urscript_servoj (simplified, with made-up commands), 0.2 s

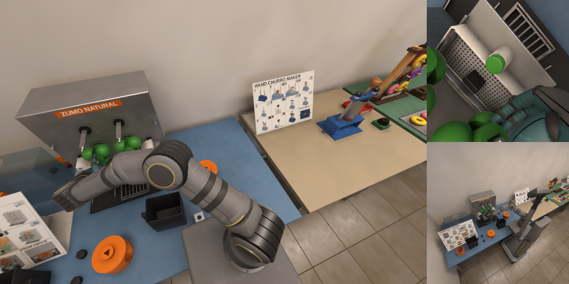R joints -37 52 34 77 -93 61 -71, 498 415 241, 100 2 1, 1 1 -100, 45, tips 12 10 105, 18 67 105, 2 68 105. Torso joints 577. Base. Camera 11 133 784, 60 -23 -77, -36 -93 0
servoj([-0.6491, 0.9062, 0.5936, 1.3519, -1.6231, 1.0639, -1.2465])
rq_move(114)
set_thumb([0.012, 0.010, 0.105])
set_index([0.018, 0.067, 0.105])
set_middle([0.002, 0.068, 0.105])
set_torso([0.577])
set_base([0.000, 0.000, 0.0000])

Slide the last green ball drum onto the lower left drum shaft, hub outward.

servoj([-0.6510, 0.9072, 0.5927, 1.3543, -1.6235, 1.0652, -1.2433])
rq_move(77)
set_thumb([0.013, 0.007, 0.105])
set_index([0.018, 0.073, 0.105])
set_middle([0.003, 0.079, 0.105])
